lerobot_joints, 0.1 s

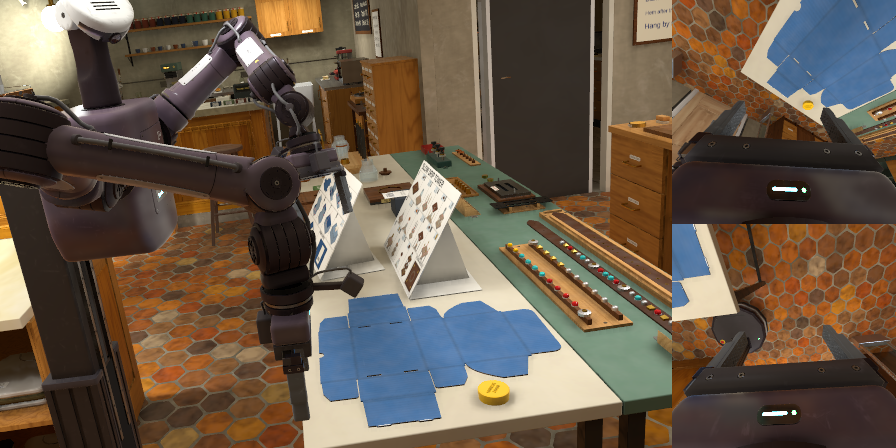R joints -13 112 -3 106 -68 16 111, 390 -475 224, 0 0 -100, 0 -100 0, 110. L joints 129 17 -112 108 -49 22 -44, 448 -65 345, 15 -31 -94, 80 59 -7, 110. Torso joints 860. Base. Camera 451 -1228 687, 2 95 -30, 99 -5 -11
{"right_j1.pos": -12.8, "right_j2.pos": 111.6, "right_j3.pos": -2.7, "right_j4.pos": 106.0, "right_j5.pos": -68.4, "right_j6.pos": 15.8, "right_j7.pos": 110.9, "right_grip.pos": 100, "left_j1.pos": 129.0, "left_j2.pos": 16.6, "left_j3.pos": -112.4, "left_j4.pos": 107.8, "left_j5.pos": -49.0, "left_j6.pos": 22.0, "left_j7.pos": -44.1, "left_grip.pos": 100, "t1.pos": 859.9, "forward.pos": 0.0, "left.pos": 0.0, "turn_left.pos": 0.0}

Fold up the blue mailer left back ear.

{"right_j1.pos": -12.4, "right_j2.pos": 111.6, "right_j3.pos": -2.9, "right_j4.pos": 106.0, "right_j5.pos": -68.6, "right_j6.pos": 15.9, "right_j7.pos": 110.9, "right_grip.pos": 100, "left_j1.pos": 125.4, "left_j2.pos": 18.2, "left_j3.pos": -111.6, "left_j4.pos": 105.0, "left_j5.pos": -50.4, "left_j6.pos": 18.8, "left_j7.pos": -26.2, "left_grip.pos": 100, "t1.pos": 858.5, "forward.pos": 0.0, "left.pos": 0.0, "turn_left.pos": 0.0}
